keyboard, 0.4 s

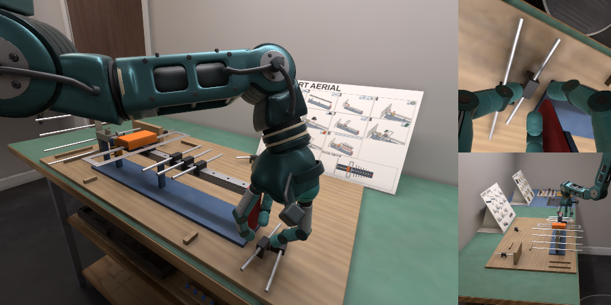R 71 256 295, -13 98 11, -78 -17 61, 31, tips 0 -24 152, 21 12 153, -21 12 153. Base. Camera 315, 2 38 93, 100 -5 0

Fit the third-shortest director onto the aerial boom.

> f16 q1 x1
